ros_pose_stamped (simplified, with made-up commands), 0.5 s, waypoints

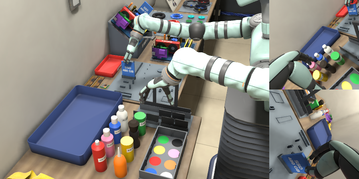R 703 -24 111, 35 0 -94, 1 100 0, 18, tips 13 24 104, 18 55 105, 3 55 105. L 425 407 233, -6 0 -100, -100 -1 6, 81, tips 13 10 103, 18 -89 104, 3 -90 105. Base. Camera 216 1151 841, 30 -76 -58, -94 -34 -4
right_pose: {position: {x: 0.7031, y: -0.0245, z: 0.1111}, orientation: {x: 0.004, y: 0.984, z: 0.001, w: 0.175}}
right_gripper: {position: 0.0183}
right_thumb: {thumb_x: 0.0127, thumb_y: 0.0240, thumb_z: 0.1042}
right_index: {index_x: 0.0178, index_y: 0.0547, index_z: 0.1055}
right_middle: {middle_x: 0.0033, middle_y: 0.0551, middle_z: 0.1053}
left_pose: {position: {x: 0.4245, y: 0.4075, z: 0.2333}, orientation: {x: 0.709, y: -0.705, z: -0.020, w: 0.022}}
left_gripper: {position: 0.0806}
left_thumb: {thumb_x: 0.0127, thumb_y: 0.0103, thumb_z: 0.1033}
left_index: {index_x: 0.0178, index_y: -0.0890, index_z: 0.1043}
left_middle: {middle_x: 0.0034, middle_y: -0.0895, middle_z: 0.1052}
base: {forward: 0.0000, left: 0.0000, turn_left: 0.000}

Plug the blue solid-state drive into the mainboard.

right_pose: {position: {x: 0.7026, y: -0.0251, z: 0.0937}, orientation: {x: 0.000, y: 0.985, z: 0.000, w: 0.175}}
right_gripper: {position: 0.0087}
right_thumb: {thumb_x: 0.0127, thumb_y: 0.0280, thumb_z: 0.1042}
right_index: {index_x: 0.0178, index_y: 0.0487, index_z: 0.1055}
right_middle: {middle_x: 0.0033, middle_y: 0.0501, middle_z: 0.1053}
left_pose: {position: {x: 0.4246, y: 0.4073, z: 0.2333}, orientation: {x: 0.709, y: -0.705, z: -0.021, w: 0.021}}
base: {forward: 0.0000, left: 0.0000, turn_left: -0.001}
